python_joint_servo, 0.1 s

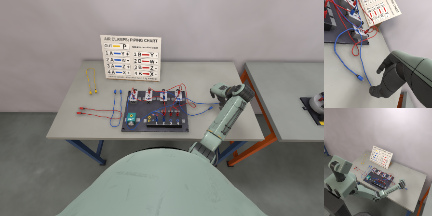R joints 40 29 82 30 -82 -71, 651 -340 92, 17 -25 -95, 87 49 3, 33, tips 19 17 149, 20 84 150, 8 53 89, -13 48 79. Torso joints 703. Base. Head 0 56. Camera 101 0 811, 56 0 -83, 0 -100 0
arm.servo_j([0.691, 0.514, 1.435, 0.524, -1.432, -1.240])
arm.gripper.move(0.033)
arm.move_thumb(0.019, 0.017, 0.149)
arm.move_index(0.020, 0.084, 0.150)
arm.move_middle(0.008, 0.053, 0.089)
arm.move_ring(-0.013, 0.048, 0.079)
torso.move(0.703)
base.move(0.000, 0.000, 0.000)
head.move(0.001, 0.977)

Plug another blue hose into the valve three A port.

arm.servo_j([0.688, 0.503, 1.455, 0.529, -1.446, -1.259])
arm.gripper.move(0.021)
arm.move_thumb(0.019, 0.028, 0.149)
arm.move_index(0.021, 0.077, 0.150)
arm.move_ring(-0.013, 0.049, 0.079)
